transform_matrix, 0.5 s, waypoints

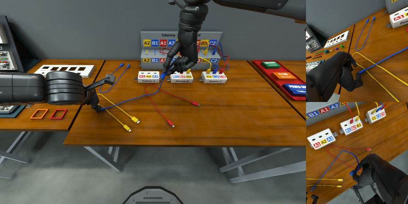R 541 -50 185, -31 61 -73, 28 -68 -68, 0, tips 16 37 123, 16 57 124, 6 45 63, -10 43 56, -22 42 51. L 500 231 43, 2 -5 -100, -89 -46 0, 12, tips 18 -28 106, 18 -66 108, 6 -44 74, -10 -41 66, -21 -39 60. Base. Head 0 36. Camera 202 1 422, 64 0 -77, 0 -100 0
right matrix: 0.910 0.277 -0.309 0.541 0.413 -0.678 0.608 -0.050 -0.041 -0.681 -0.731 0.185; gripper: 0.000; thumb: 0.016 0.037 0.123; index: 0.016 0.057 0.124; middle: 0.006 0.045 0.063; ring: -0.010 0.043 0.056; little: -0.022 0.042 0.051
left matrix: 0.459 -0.888 0.019 0.500 -0.887 -0.460 -0.046 0.231 0.050 0.004 -0.999 0.043; gripper: 0.012; thumb: 0.018 -0.028 0.106; index: 0.018 -0.066 0.108; middle: 0.006 -0.044 0.074; ring: -0.010 -0.041 0.066; little: -0.021 -0.039 0.060
base: 0.000 0.000 0.000
head: 0.000 0.627

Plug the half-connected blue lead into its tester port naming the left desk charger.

right matrix: 0.910 0.277 -0.309 0.541 0.413 -0.678 0.609 -0.050 -0.041 -0.681 -0.731 0.186; thumb: 0.017 0.044 0.121; index: 0.018 0.049 0.121; middle: 0.006 0.044 0.063; ring: -0.010 0.042 0.057; little: -0.021 0.041 0.051
left matrix: 0.460 -0.888 0.001 0.498 -0.888 -0.460 -0.004 0.246 0.004 0.001 -1.000 0.034; thumb: 0.017 -0.028 0.107; index: 0.018 -0.065 0.107; middle: 0.006 -0.043 0.074; ring: -0.010 -0.040 0.067; little: -0.021 -0.040 0.059
head: -0.003 0.627
